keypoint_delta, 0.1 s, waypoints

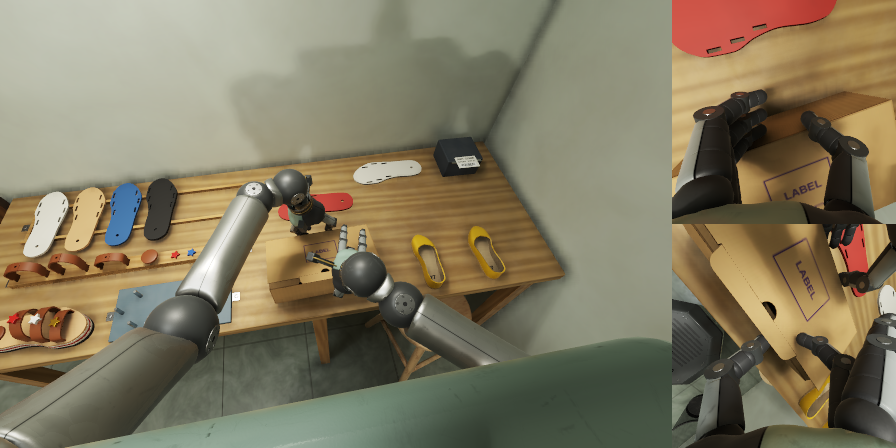R 13 703 338, -14 88 45, 27 -40 87, 29, tips 0 -25 145, 23 99 132, 0 22 146, -23 102 130. L -53 744 489, 20 96 19, 97 -17 -15, 39, tips 0 29 145, 23 -28 146, 0 -28 146, -23 -28 146. Base. Head -10 56. Camera 1629, 0 83 56, 100 0 0

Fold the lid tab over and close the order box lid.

R499504506501497505499500497t500501499i500504496m500500500r500501499 L500502498504499500495500501t500500500i500500500m500500500r500500500 B500500500 E504498
